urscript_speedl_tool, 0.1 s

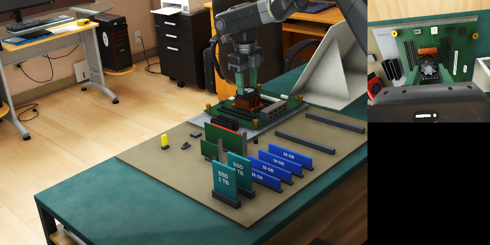R 143 574 1414, 0 100 0, 74 0 67, 49. Base. Camera 670, -4 43 90, 100 10 0

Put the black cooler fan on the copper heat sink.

speedl(in_tool([0.001, -0.001, 0.033, 0.00, 0.00, 0.00]), a=5)
rq_move(164)
set_base([0.000, 0.000, 0.00])
